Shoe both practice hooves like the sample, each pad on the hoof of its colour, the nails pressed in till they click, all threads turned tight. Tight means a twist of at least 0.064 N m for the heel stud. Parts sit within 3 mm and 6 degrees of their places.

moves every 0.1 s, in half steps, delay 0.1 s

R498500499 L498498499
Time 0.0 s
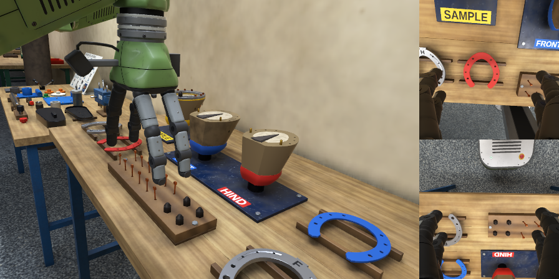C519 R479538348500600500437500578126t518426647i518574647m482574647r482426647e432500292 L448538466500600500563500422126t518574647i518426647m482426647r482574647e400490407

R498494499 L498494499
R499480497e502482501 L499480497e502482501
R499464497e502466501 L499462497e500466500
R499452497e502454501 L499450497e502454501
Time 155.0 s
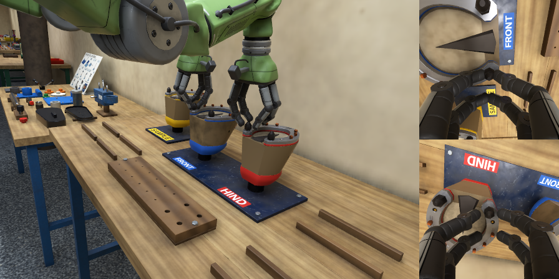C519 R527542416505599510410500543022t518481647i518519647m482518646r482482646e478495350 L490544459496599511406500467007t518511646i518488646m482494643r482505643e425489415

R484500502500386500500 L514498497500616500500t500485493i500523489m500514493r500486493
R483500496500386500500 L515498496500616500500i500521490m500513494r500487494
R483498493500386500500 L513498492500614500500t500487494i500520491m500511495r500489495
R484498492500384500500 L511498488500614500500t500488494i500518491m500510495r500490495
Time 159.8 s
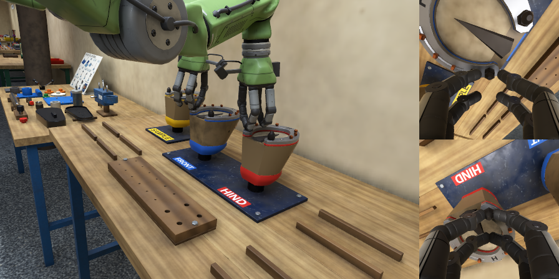C519 R529544413511599500498500600007t518489646i518512646m482505642r482495642e477496351 L488543456490599505458500409021t518519647i518481647m482481646r482519646e426483416

R494498484500614500500
R491498484500614500500
R490498486500616500500i500475486m500484491r500516491
R488498489500608500500
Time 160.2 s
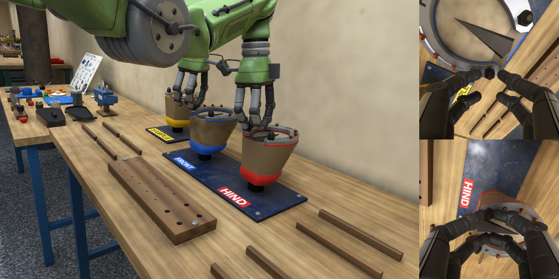C519 R528544409508599492573500568007t518489646i518512646m482505642r482495642e479497353 L488543456490599505457500410021t518519647i518481647m482481646r482519646e426483416

R490498493500568500500
hold
hold
R499498497500500500500
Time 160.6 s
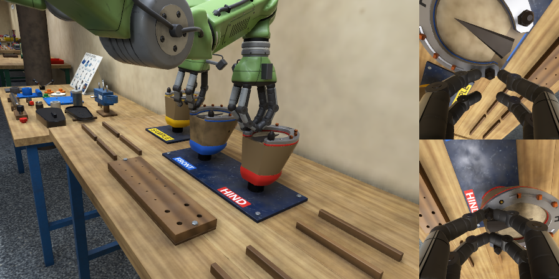C519 R527544409505599490590500543007t518489646i518512646m482505642r482495642e479497353 L488543456490599505457500410021t518519647i518481647m482481646r482519646e426483416

Rt500514493i500480490m500487493r500513493 L497500498t500497500i500503500m500502500r500497500
Rt500505498i500493497m500495498r500505498 L497502498t500495500i500505500m500505500r500495500
Rt500499500i500501500m500501500r500499500 L497502498t500495500i500505500
R498496499t500499500i500501500m500501500r500499500 L497502498t500496500i500505500m500505500r500495500
R498496499502494501500t500498500i500501500m500502500r500498500 Lt500497499i500505499m500504499r500495499
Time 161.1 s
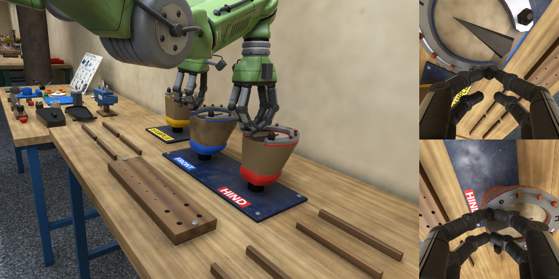C519 R527543409505599490590500543011t518487646i518514646m482507643r482493643e479497354 L487544456490599505457500410012t518514647i518486647m482486646r482514647e426483416

R502496501502470501500t500498500i500502500m500502500r500498500 Lt500487494i500519491m500518492r500482492
R506496502500442500500t500497500i500503500m500503500r500497500 L497500498500506500500t500478488i500531482m500529483r500471483
R508496506500412500500 L500500500500528500500i500531482m500526484r500474484
R508494510500392500500t500498500i500502500m500505502r500495502 L502498504500556500500t500480490i500530484m500521488r500479488
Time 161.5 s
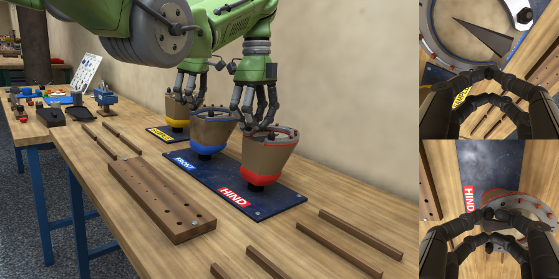C519 R528543410508599493567500574017t518484646i518517646m482510643r482490643e479496353 L488544457490599506450500413007t519511645i518488646m482495642r482505643e426484416

R504496512500382500500t500498500i500502500m500507502r500493502 L506498506500584500500t500481491i500529485m500520489r500480489
R503498514501380498500m500507503r500493503 L510498507500602500500i500529484
R498498513501380498500t500498500m500505502r500495502e497498493 L512498503502612501500i500529485e495530497
R497498512500380500500m500503501r500497501 L513498502501614498500t500483492i500527486m500518490r500481490
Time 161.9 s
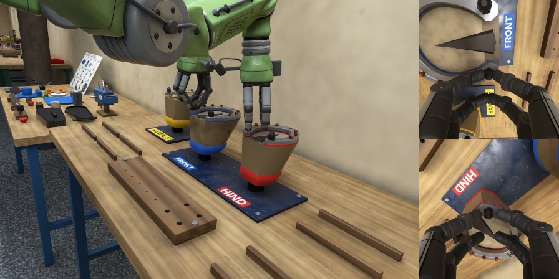C519 R529543413511599502487500599021t518482646i518518646m482517646r482483646e477496351 L490544459496599511406500465007t519511646i518488646m482495643r482505643e425488415

R494498513500380500500m500502501r500498501 L514498497500614500500t500484492i500526487m500517491r500483491
R491496511502380501500 L513498494500614500500t500485493i500524488m500515492r500485492
R487498508500380500500 L513500492500614500500t500486493i500523489m500514493r500486493
R484498506501380498500 L511500488500612500500t500487494i500521490m500513494r500487494
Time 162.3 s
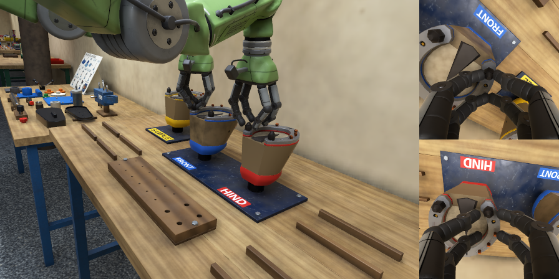C519 R527543416505599509415500553022t518481646i518518646m482519647r482481647e478494350 L493544459505599510411500545007t518511646i518488646m482494643r482505643e423493414

R483498503501380498500 L510500485500614500500m500512494r500488494
R482498498500380500500 L507500483500614500500t500487494i500520491
R483498493500380500500 L502500482500612500500t500488495i500519492m500511495r500489495
R484498492500378500500 L499500483500606500500i500518492m500510495r500490495
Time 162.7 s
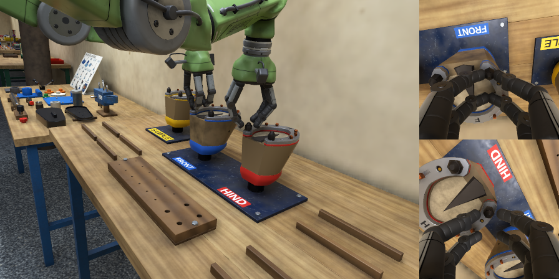C519 R524543417497599511405500469022t518481646i518518646m482519647r482481647e478491350 L496544456511599503473500596008t518512646i518488646m482494643r482505643e423495415

R485498490500380500500 L499500487500568500500
R486498488500380500500 L497500493500526500500t500489495i500517493m500509496r500491496
R488500485502380501500 Li500515493m500508496r500492496
R491500484502386501500 Lt500490496i500515494m500507497r500493497
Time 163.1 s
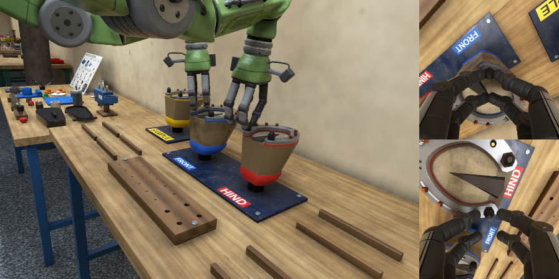C519 R521543414489599504463500407022t518481646i518518646m482519647r482481647e480486351 L496544454512599500503500600008t518512646i518488646m482494643r482505643e423496415

R496500488500428500500 Li500514494
hold
R498498499500496500500 Lm500507497r500494497
Lt500491496i500513494m500506497
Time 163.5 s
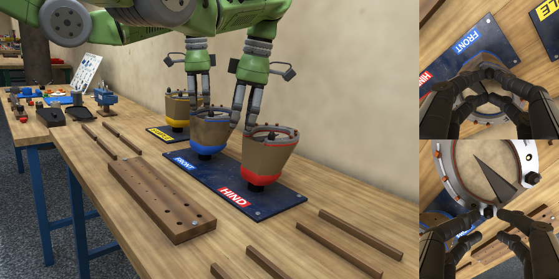C519 R521543413488599501494500400022t518481646i518518646m482519647r482481647e480484352 L496544454512599500503500600008t519512646i518488646m482494644r482506644e423496415

Li500512495m500506498
R499498497501500498500t500502501i500498501m500497500r500503500 Lt500488494i500517492m500510495r500490495
R499500497t500504501i500496501m500494500r500506500 Lt500477488i500531482m500524486r500476486
R497502498t500504500 L497500498499502502500t500467478i500544466m500537471r500463471
R497502498t500503500i500497500m500498500r500502500 L496500495499518502500t500467478i500544466
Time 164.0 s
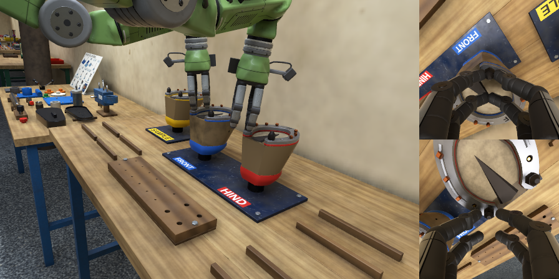C519 R521543413489599501494500400016t518484647i518516647m482514647r482486647e480484351 L496544454511599500504500600007t519511646i518489646m482495643r482505643e423496415

Rt500510496i500486494m500487494r500513494 L496500492499536502500t500466478i500545466m500537471r500463471
Rt500502500i500497500m500498500r500502500 L494500491500550500500
R497498498501506498500t500505498i500490496m500492497r500508497 L494500491500556500500
R499498502501530498500t500513494i500480491m500485493r500515493 L492500490500556500500
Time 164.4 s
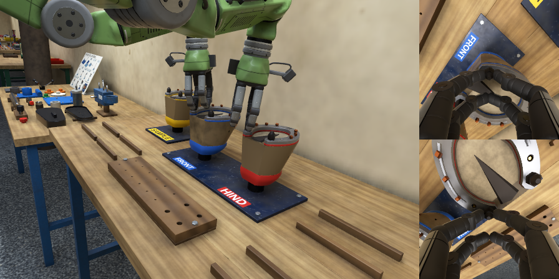C519 R521543413489599501493501400010t518487646i518513647m482508645r482492645e480485351 L496544453510599496536500593006t519511645i518489646m482495643r482504643e424496416

R498500506500558500500t500519490i500472484m500476486r500524486 L493500493500550500500
R503498509500588500500t500517492i500477488m500482490r500518490e501512498 L493500493500544500500e505498503
R507498512500610500500t500515494i500478490m500484492r500516492 L492500494499538502500
R509498511500618500500i500479490 L493500496499528502500
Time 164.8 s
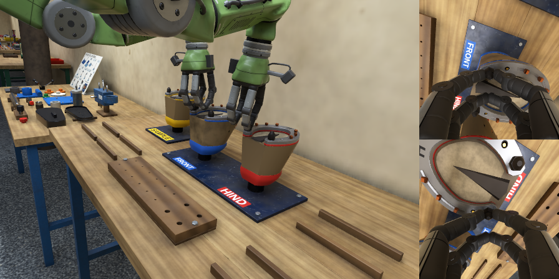C519 R522543415492599507439500421007t518488646i518511646m482505644r482495644e479488350 L495544452508599493564500577006t520511646i518489646m482495643r482504643e425496417

R512498508500620500500t501514494i500479490m500485493r500515493 L494500498500516500500
R512498503500620500500t501512494i500481491m500487494r500513494 L494500498
R513498502501620498500t501510496i500484494m500490496r500510496 L494500498500502500500
R514500497501620498500t500508497i500487495m500493497r500507497
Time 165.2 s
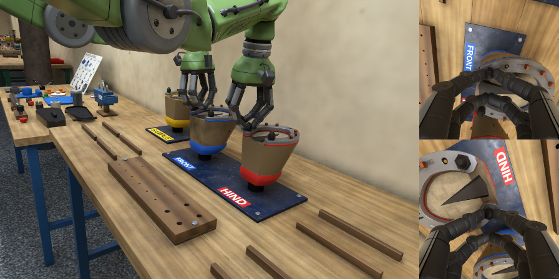C519 R525543417500599511400501496008t519488646i518512646m482506644r482494644e478493349 L495544451508599492570500572006t521511645i518489646m482495643r482504643e425496417

R514498493502620501500t500507497i500489496m500495498r500505498 Le507508504
R512500489502620501500t500505498i500491497m500497499r500503499
R511500488500620500500t500503499i500493498m500499500r500501500 Lt497467479i501545466
R507500486500620500500t500502499i500495498m500501500r500499500 Li501545466
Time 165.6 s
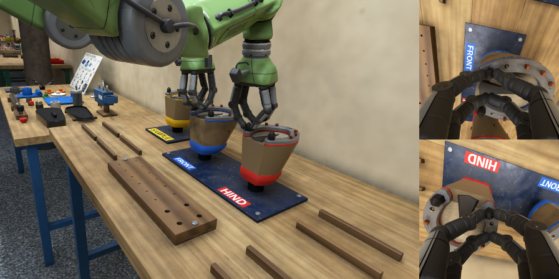C519 R528543415509599508432500574009t518488646i518513647m482506645r482494645e477496350 L495544451508599492570500572006t521511646i518489646m482495643r482504643e425496417

R506500484500612500500i500496498m500501500r500499500 Li502545466
R502500489500572500500t500501499m500502500r500498500e501496506 L496500499i502545466
R499500494500528500500t500502499i500495498m500499500r500501500e502490504 Li502545466e505506503
Rt500506498i500490497m500495498r500505498 Li502545465
